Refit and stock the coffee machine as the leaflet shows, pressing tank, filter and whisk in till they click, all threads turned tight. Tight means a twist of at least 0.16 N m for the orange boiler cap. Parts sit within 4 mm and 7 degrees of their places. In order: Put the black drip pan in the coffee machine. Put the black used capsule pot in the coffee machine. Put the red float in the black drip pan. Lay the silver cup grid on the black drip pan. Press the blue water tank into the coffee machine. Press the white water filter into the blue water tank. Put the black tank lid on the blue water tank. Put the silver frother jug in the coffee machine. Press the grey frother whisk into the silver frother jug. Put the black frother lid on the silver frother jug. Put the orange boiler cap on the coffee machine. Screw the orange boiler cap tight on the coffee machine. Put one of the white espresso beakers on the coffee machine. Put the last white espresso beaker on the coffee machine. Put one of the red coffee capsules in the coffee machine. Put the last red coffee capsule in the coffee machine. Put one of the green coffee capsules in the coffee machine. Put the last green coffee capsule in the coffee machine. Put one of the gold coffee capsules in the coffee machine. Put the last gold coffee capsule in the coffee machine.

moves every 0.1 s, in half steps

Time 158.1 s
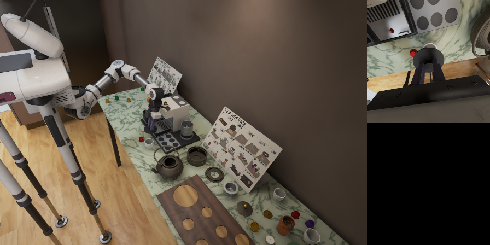C539 R461704488482598490554501416020e406643556

R613482512
R615484530
R612486547502498498500
R609488558
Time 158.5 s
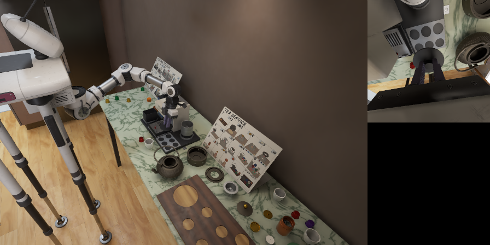C539 R485700492482598489554500416020e419644546

R608490563
R606496563
R594508557
R578518551
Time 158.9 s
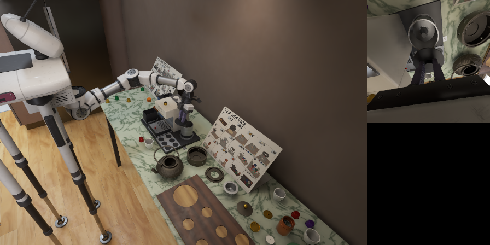C539 R507699504482598489555500416020e431648535

R555526537
R532528524
R513524514
R503516505502502500500
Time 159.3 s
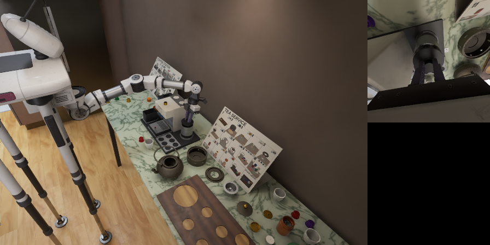C539 R515704509483598489555500416020e436653529

R500508502
hold
hold
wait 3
R500502500
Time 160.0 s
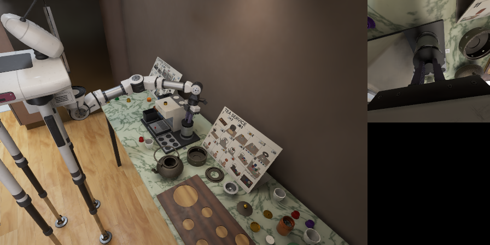C539 R515705510483598490554501416020e436653529

R498506500498500498500
R498508502
R498508502
R500508500
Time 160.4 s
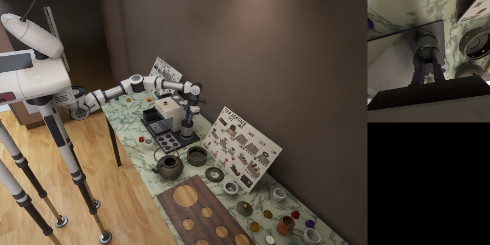C539 R515707510483598489554500416020e436654530

R500510500
R500510500
R500510500
R500506500
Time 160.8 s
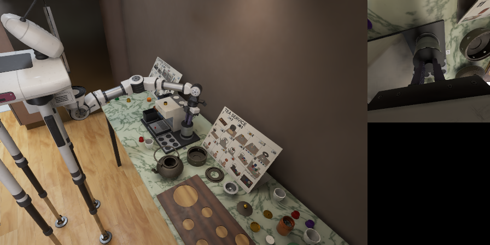C539 R515709510483598489554500416020e436655530

hold
hold
R500502500500500500510
R500502500500500500509
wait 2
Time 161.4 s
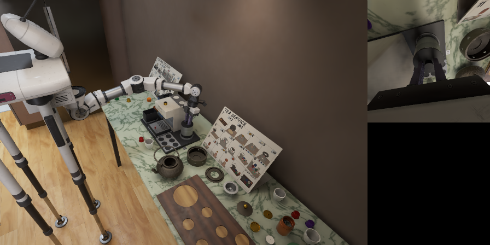C539 R515709510483598489554499416030e436655531

hold
hold
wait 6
R503482503500502500524
R507462505498502500500
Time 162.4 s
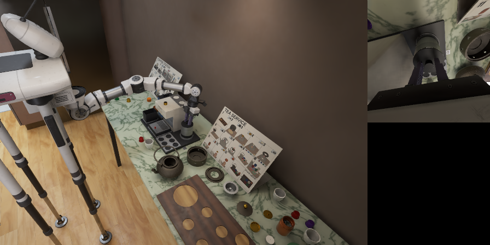C539 R515708510483598489554499416029e436654530

R512432510498502500500
R514410515
R510390527502500498500
R504386536502498498500
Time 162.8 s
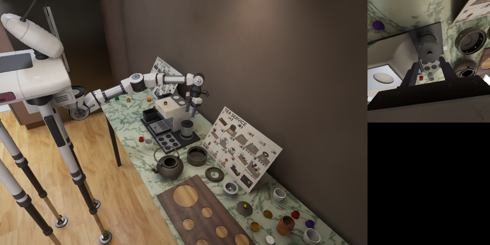C539 R517690513484598488553499415053e438647524

R494394550502496498500
R482412559
R468436572502496498500
R456458581503496497500
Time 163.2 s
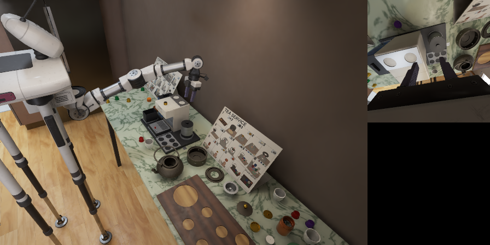C539 R514671526486598488555498417053e437639521

R442480592503494497500
R431498597503494497500
R425518600503492495500
R425530596503492495500
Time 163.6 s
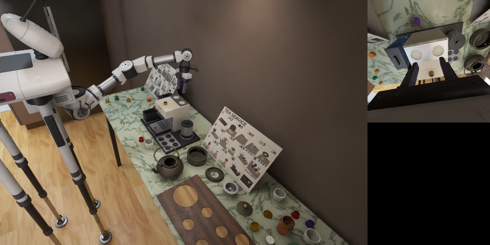C539 R500670546489599491559499419053e420636542

R424538592501492496500
R423542590501492496500
R424544592503492495500
R426544592505492495500
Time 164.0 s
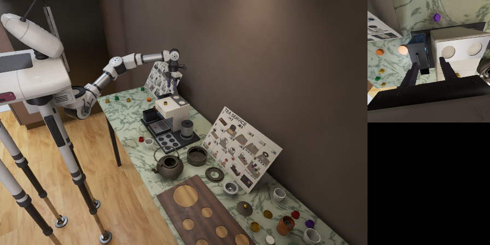C539 R486677563493599492563498422053e400638557

R426544592505492497500
R424544592503492497500
R424544592503492495500
R426546592503492495500
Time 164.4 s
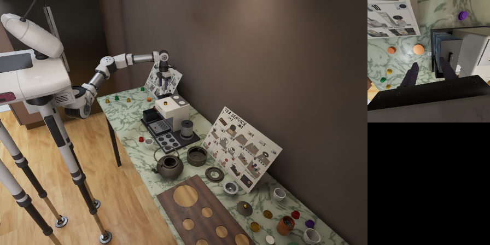C539 R468688585497600495568499427053e383641565

R425548590503494497500
R427552587503494497500
R428558585503494497500
R430564585503494497500
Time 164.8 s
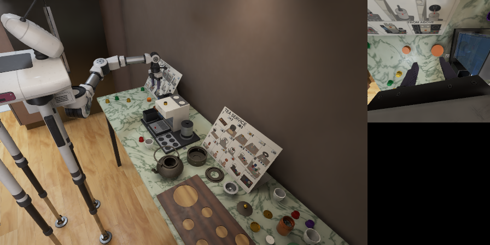C539 R452699604500600498571499430053e370647569

R435572577
R441582570502498500500
R453586555502498500500
R466584540
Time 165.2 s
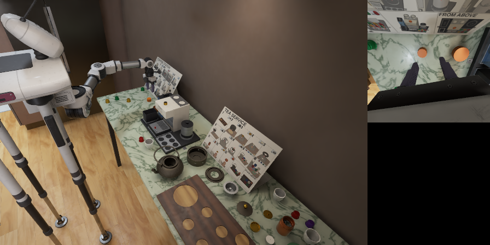C539 R440716619501600499573499432053e363656572

R480570523502500500500
R490554510
R497532503
R500518500
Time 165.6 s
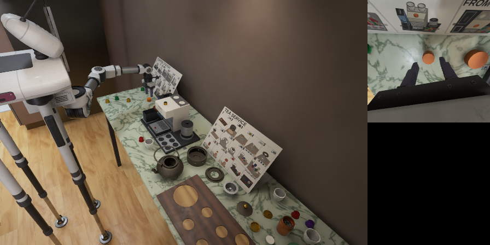C539 R437728622501600499573499432053e362662573

R500508500
hold
hold
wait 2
R498518498502498500500
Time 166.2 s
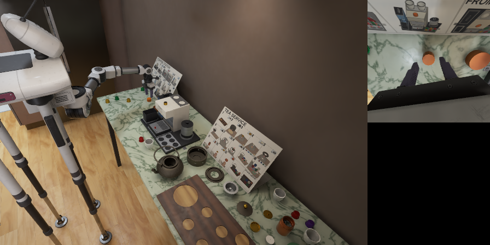C539 R437729622501600499573499432053e362663573

R495536497
R496546499
R500542500
R500530500
